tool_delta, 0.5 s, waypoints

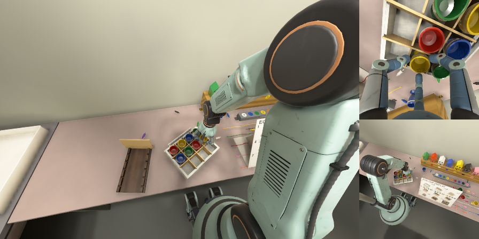R 138 610 321, 0 100 0, -52 0 85, 49, tips 0 -30 147, 28 16 147, -30 17 146. Base. Camera 685, 0 80 60, 100 0 0

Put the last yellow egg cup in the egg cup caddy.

R461503441501499500528t500484500i512507500m490506500 B499500500
